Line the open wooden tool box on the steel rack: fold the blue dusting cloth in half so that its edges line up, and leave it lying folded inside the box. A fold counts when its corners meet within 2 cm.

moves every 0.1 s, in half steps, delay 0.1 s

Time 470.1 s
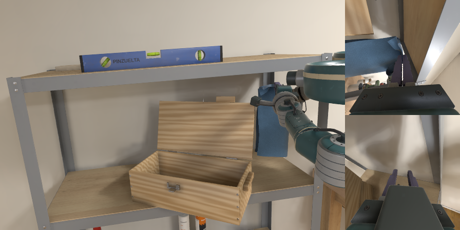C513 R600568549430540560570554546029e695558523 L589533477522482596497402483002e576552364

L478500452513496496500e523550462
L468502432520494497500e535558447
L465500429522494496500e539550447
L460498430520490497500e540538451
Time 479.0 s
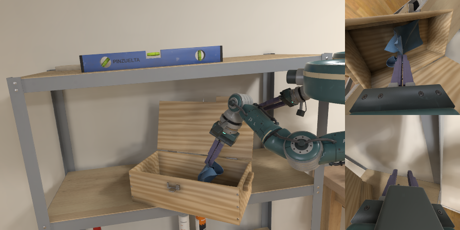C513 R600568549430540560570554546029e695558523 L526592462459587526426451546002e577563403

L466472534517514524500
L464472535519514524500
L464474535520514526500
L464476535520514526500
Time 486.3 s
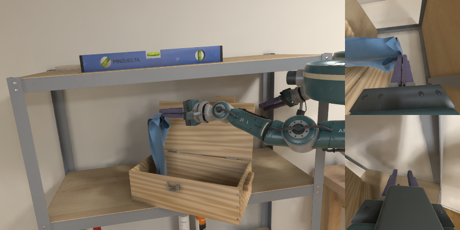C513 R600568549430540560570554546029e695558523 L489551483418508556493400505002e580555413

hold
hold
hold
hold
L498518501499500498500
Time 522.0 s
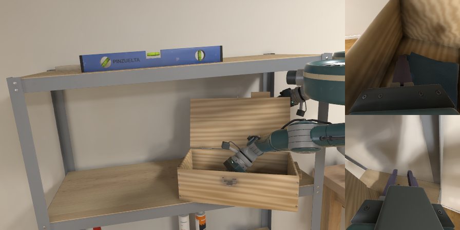C513 R600568549430540560570554546029e695558523 L525622464425565491488500599000e587561421

L493506510500516500500
L493506512499516498500
L491506513499518498500
L493504512499516498500
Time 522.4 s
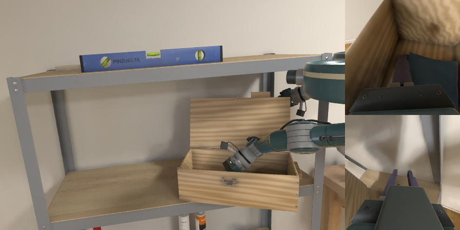C513 R600568549430540560570554546029e695558523 L524622466424565498498500600000e585560420

L496492507501510498500
L505478505501506496500
L522468506500504492500
L538470508499504488500
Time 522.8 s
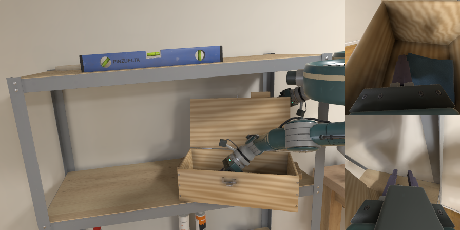C513 R600568549430540560570554546029e695558523 L524619468425566503504500600000e583558417

L531482506499502490500
hold
hold
hold
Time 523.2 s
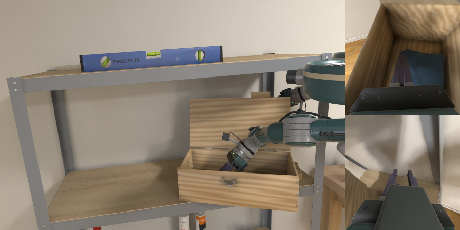C513 R600568549430540560570554546029e695558523 L529616469429571504506500600000e581554415

L490506501509492502524
L479514500519484503500
L477518498524478504500
L477516498521478502500
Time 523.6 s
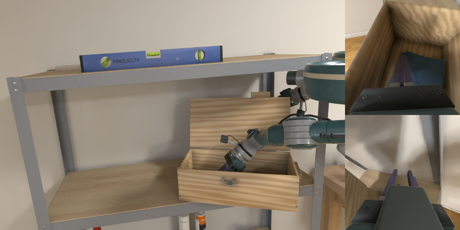C513 R600568549430540560570554546029e695558523 L526618469428569505498491600000e582555416

L484516500515484502500
L490516501511492501500
L496516501
L498512499
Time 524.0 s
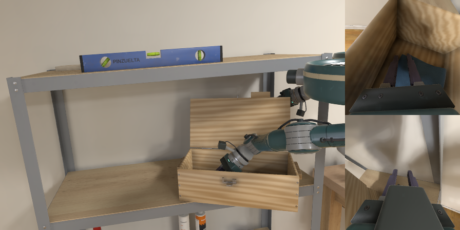C513 R600568549430540560570554546029e695558523 L523621469427568505488481598024e583559417

L500508500
L500508500500500500500
hold
hold
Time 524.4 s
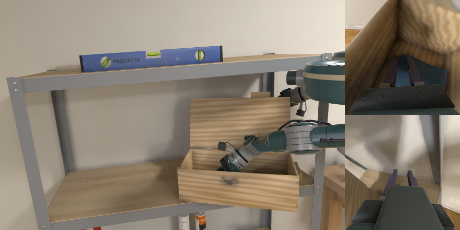C513 R600568549430540560570554546029e695558523 L523621469427568504488481598024e584560418

L500508500500500500476
L500506500
hold
L500504500
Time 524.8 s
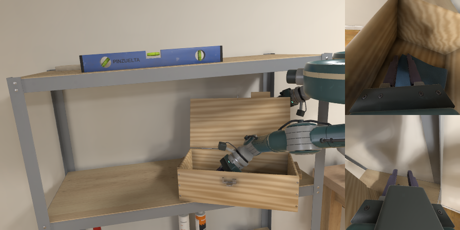C513 R600568549430540560570554546029e695558523 L523622469426568503488482598019e584560418

L501492502
L502478501
L502470499
L502472499
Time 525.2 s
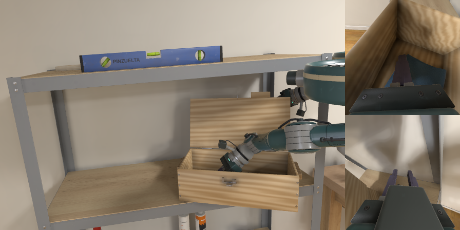C513 R600568549430540560570554546029e695558523 L523619469427568504488481598000e583559417

L502482499
hold
hold
hold
L520498498497504497500e493484491
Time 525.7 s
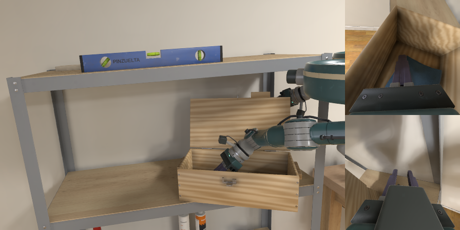C513 R600568549430540560570554546029e695558523 L523616469427568504488481597000e582557416

L538496496494510493500
L546496493492510494500
L543496492490510494500
L530498496493506496500
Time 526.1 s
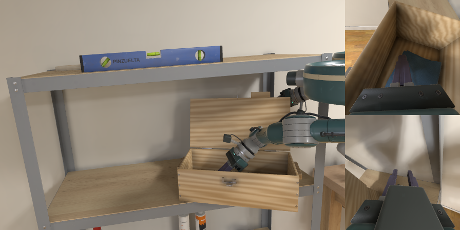C513 R600568549430540560570554546029e695558523 L530615468429570506493485599000e580553413

hold
hold
hold
L500500500
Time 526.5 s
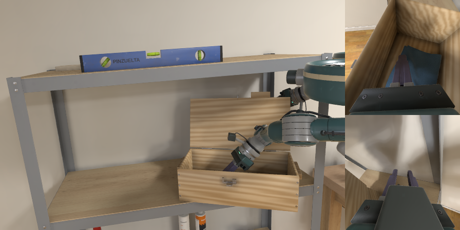C513 R600568549430540560570554546029e695558523 L534615467430572505495488599000e579552413

hold
L506498498501500498510
L538494494506492484500
L574488490512484468517
L594484486511480459500
L595486484510478460511
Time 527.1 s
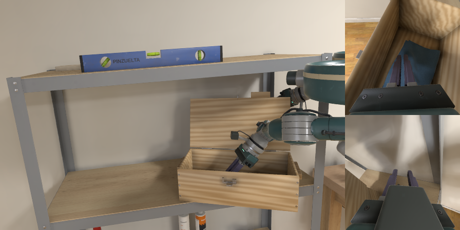C513 R600568549430540560570554546029e695558523 L541614466438579505488485598011e578550410

L593492482507478459500
L588500481503478460500e496492493
L584506483499478461500
L582508483496480462504
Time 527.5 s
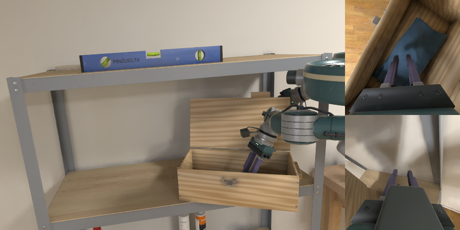C513 R600568549430540560570554546029e695558523 L560612463463593502469485594022e576548407

L582510481495480460500
L576508483494482464500
L549506488495488476500
L520502497
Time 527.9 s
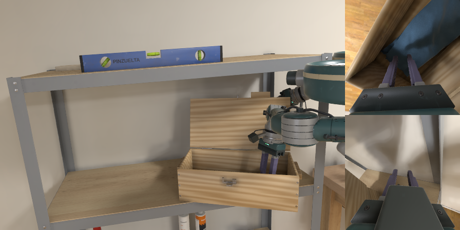C513 R600568549430540560570554546029e695558523 L577613459488599496454498589026e576550407

hold
hold
hold
L504506486496512495497
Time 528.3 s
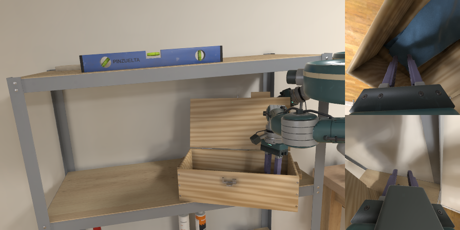C513 R600568549430540560570554546029e695558523 L579613459493600495452501588026e577550407

L508512471493524490496
L512514461490530486500
L513514463490530486500
L511514466490530486500
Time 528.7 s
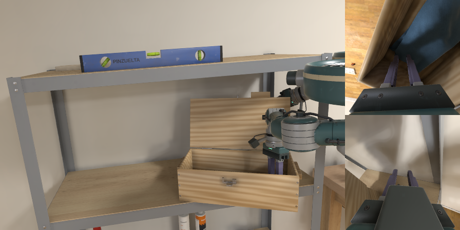C513 R600568549430540560570554546029e695558523 L581616453499600490468509594022e576551404

L510516468490526488500
L506520478493518491500
L503522489
L499522498498502499497
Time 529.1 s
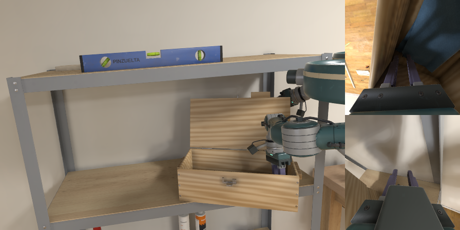C513 R600568549430540560570554546029e695558523 L583619447504599485485516598022e575553402

L500520500
L500512500500500500497
L500504500502500501497
hold
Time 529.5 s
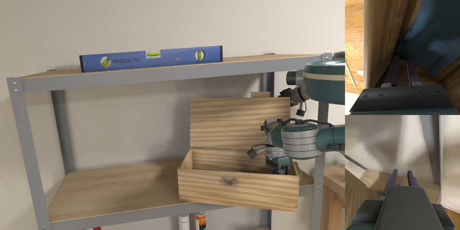C513 R600568549430540560570554546029e695558523 L583622447504599484485516597019e575555402

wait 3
L500504500
L501506502
L501506510
L503506518498500501503
